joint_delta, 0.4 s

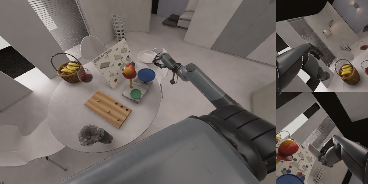R joints -23 51 16 122 116 -14 -63, 547 -353 1046, 78 28 -56, 51 24 83, 0, tips 18 38 122, 24 54 125, 6 52 123, -14 58 120. L joints 19 43 17 122 46 -67 5, 613 361 1238, 61 -9 -79, -77 19 -61, 60, tips 17 -9 124, 27 -85 125, 6 -85 125, -16 -85 121. Torso joints 705. Base. Head -24 55. Camera 116 -30 1449, 52 -23 -82, -41 -91 0

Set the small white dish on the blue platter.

R521355448435484494352500t502523489i498482491m500493496r500497499 L500500501500501500500501t500500500i500500500m500500500r500500500 B500500500
